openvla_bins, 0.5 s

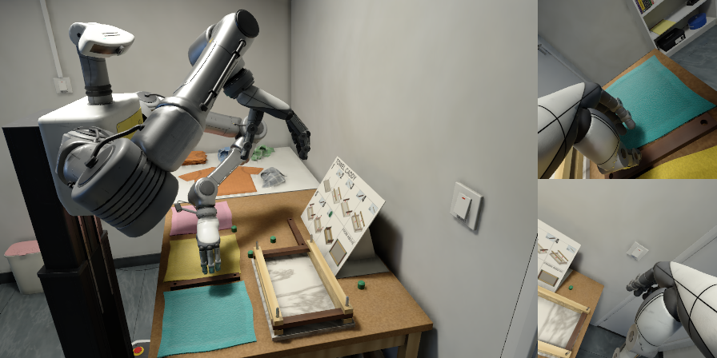R 9 -58 791, 2 92 39, 100 -4 3, 104, tips 9 -10 133, 25 112 135, 7 113 135, -11 113 131. L -191 269 1158, 3 92 39, -23 -37 90, 30, tips 15 -28 134, 25 -74 136, 6 -74 136, -11 -74 131. Base. Camera 771, -2 -92 -39

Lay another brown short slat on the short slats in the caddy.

128 128 128 128 128 128 255 128 128 128 128 128 128 128 128 128 128 128 128 118 146 141 127 135 131 73 128 128 128 128 128 128 128 128 128 128 128 128 128 128 128
